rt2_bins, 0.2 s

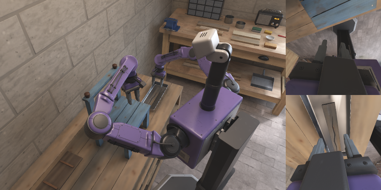R 608 -308 106, -5 17 -99, -94 -34 -1, 56. L 381 139 409, -17 4 -98, -20 -98 0, 36. Base. Camera -212 657 1196, 51 -51 -69, -70 -71 0

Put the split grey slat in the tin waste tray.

0 128 128 148 128 128 128 103 128 128 128 128 128 128 157 128 128 128
